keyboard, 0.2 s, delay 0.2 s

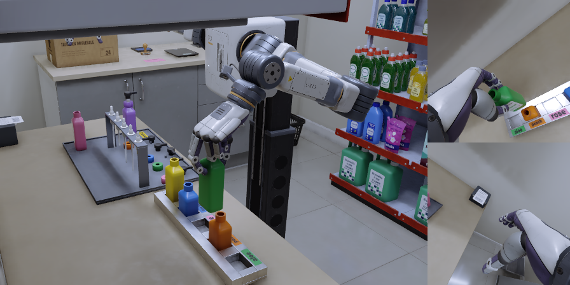R -498 315 1735, 0 100 0, -90 0 -43, 96, tips 15 -12 123, 21 106 124, 4 106 125, -13 107 122, -28 104 102. L 1 402 826, -1 100 0, 85 0 52, 32, tips 15 -21 124, 23 -69 125, 6 -68 125, -10 -43 56, -22 -42 51. Base. Camera 640, 1 39 92, 100 -1 0

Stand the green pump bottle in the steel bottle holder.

L> d17 f37 s14 x15 thumb -1 1 1
